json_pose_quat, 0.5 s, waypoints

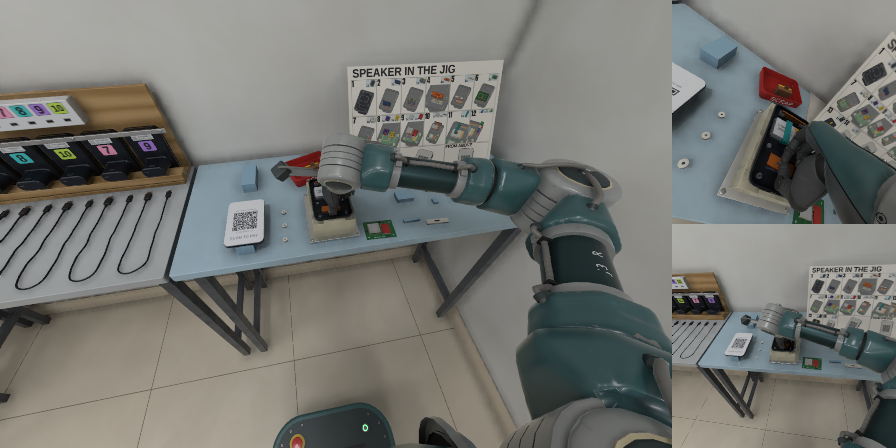R 539 -82 58, -5 1 -100, 99 -15 -6, 0, tips 18 39 106, 19 53 108, 6 45 62, -10 43 56, -22 42 51. Base. Camera 129 -17 496, 63 -11 -77, -18 -98 0
{"arm": {"position": [0.539, -0.082, 0.058], "rotation": [0.022, -0.759, -0.650, 0.017], "gripper": 0.000, "thumb": [0.018, 0.039, 0.106], "index": [0.019, 0.053, 0.108], "middle": [0.006, 0.045, 0.062], "ring": [-0.010, 0.043, 0.056], "little": [-0.022, 0.042, 0.051]}, "base": [0.000, 0.000, 0.000]}

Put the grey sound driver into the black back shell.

{"arm": {"position": [0.536, -0.086, 0.059], "rotation": [0.022, -0.760, -0.650, 0.017], "thumb": [0.017, 0.037, 0.106], "index": [0.019, 0.055, 0.109], "middle": [0.006, 0.044, 0.063], "ring": [-0.011, 0.043, 0.056], "little": [-0.021, 0.041, 0.051]}}
